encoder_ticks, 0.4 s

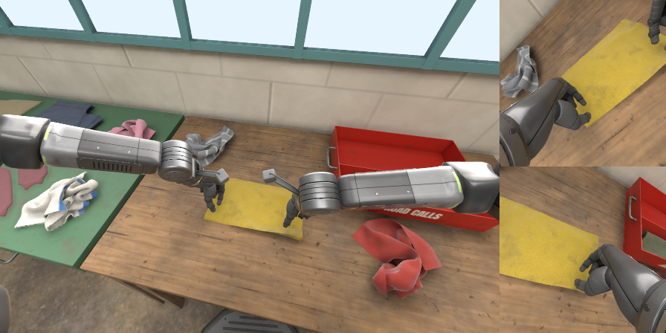R joints 85 36 -105 123 -128 78 -61, 376 -81 841, -22 24 -94, 89 -33 -30, 8, tips 15 31 125, 15 64 126, 6 44 74, -10 40 66, -21 39 60. L joints 101 42 -123 114 70 -45 63, 408 130 842, -33 -3 -94, -89 33 30, 7, tips 15 -31 124, 15 -62 125, 6 -44 75, -10 -40 66, -21 -39 60. Torso joints 291. Base. Head 4 46. Camera 93 6 1379, 66 5 -75, 7 -100 0
3012,2458,852,3444,592,2936,1349,8,15,31,125,15,64,126,6,44,74,-10,40,66,-21,39,60,3196,2530,649,3340,2839,1531,2767,7,15,-31,124,15,-62,125,6,-44,75,-10,-40,66,-21,-39,60,291,0,0,2048,2094,2572

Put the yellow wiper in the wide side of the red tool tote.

3020,2405,879,3418,626,3071,1515,11,15,28,125,15,66,126,6,44,74,-10,40,66,-21,39,60,3222,2542,643,3297,2971,1609,2456,12,15,-27,124,14,-65,125,6,-44,75,-10,-40,65,-21,-39,60,293,0,0,2048,2095,2572
